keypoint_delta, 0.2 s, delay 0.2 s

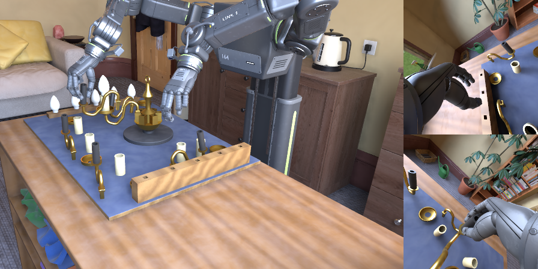R -336 336 1027, 1 100 -3, -76 -1 -65, 11, tips 13 26 104, 19 48 105, 5 51 105, -9 36 47, -18 35 43. L -56 324 865, 0 100 0, 45 0 89, 36, tips 13 -15 105, 20 -64 106, 5 -64 105, -8 -34 56, -18 -33 50. Base. Camera 521, 2 40 92, 100 -4 0

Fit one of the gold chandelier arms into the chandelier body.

R552500491509497497537499503t501516494i499493497m500493497r500499500l500500500 L500500500502500504498500496t500500500i500500500m500500500r500500500l500500500 B500500500
